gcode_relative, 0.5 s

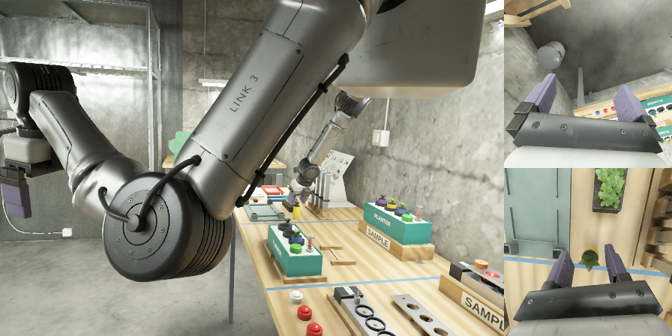R 351 -693 967, 32 -28 -90, -66 -75 0, 52. L 495 294 1194, 8 -7 -99, 10 -99 7, 94. Base. Camera -4 612 1345, 40 -90 -18, -91 -41 4

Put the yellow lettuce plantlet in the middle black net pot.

T1 G91 G1 X2.3 Y-1.6 Z-15.2 A0.0 B0.0 C0.0 S29.0
